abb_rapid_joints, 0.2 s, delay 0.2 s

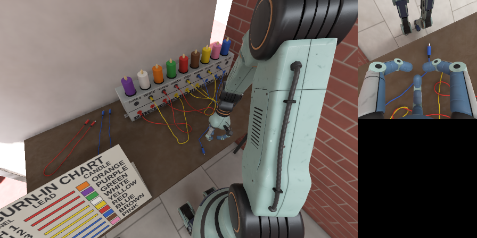R joints 30 23 127 15 40 -87, 267 -139 78, -18 23 -96, 73 68 2, 24, tips 0 -20 133, 17 10 132, -17 10 133. Torso joints 270. Base. Head -28 54. Camera 38 176 710, 52 -28 -81, -47 -88 0
MoveAbsJ [30.1,23.0,126.6,15.3,40.4,-86.9], vmax, fine, tool0;
g_MoveTo 24.1;
Set_thumb [0.0,-19.9,132.6];
Set_index [17.2,10.3,132.3];
Set_middle [-17.3,10.3,132.7];
Set_torso [270.4];
Set_base [0.0,0.0,0.0];
Set_head [-27.9,53.8];

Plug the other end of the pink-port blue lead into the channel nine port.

MoveAbsJ [26.8,28.5,117.9,11.0,52.8,-103.2], vmax, fine, tool0;
Set_thumb [0.0,-19.8,132.6];
Set_index [17.0,10.2,132.2];
Set_middle [-17.2,10.3,132.8];
